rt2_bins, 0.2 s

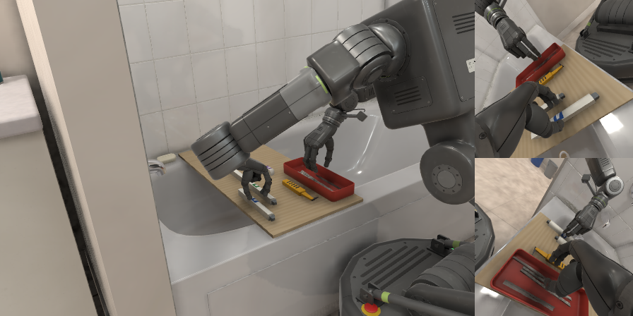R 426 17 99, 0 0 -100, 10 99 0, 35, tips 15 22 124, 24 72 125, 6 71 125, -10 41 66, -22 39 59. L 477 238 62, 0 0 -100, 15 99 0, 34, tips 15 -22 125, 24 -71 126, 6 -71 125, -9 -40 65, -21 -39 59. Base. Camera -392 860 660, 77 -50 -41, -57 -82 -8

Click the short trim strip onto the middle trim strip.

0 128 128 128 128 128 128 163 128 128 128 128 128 128 128 128 128 128 128 128 128 128 128 130 129 118 128 128 132 165 128 128 128 128 128 128 128 128 128 128 128 128 128 128 128 128 128 128
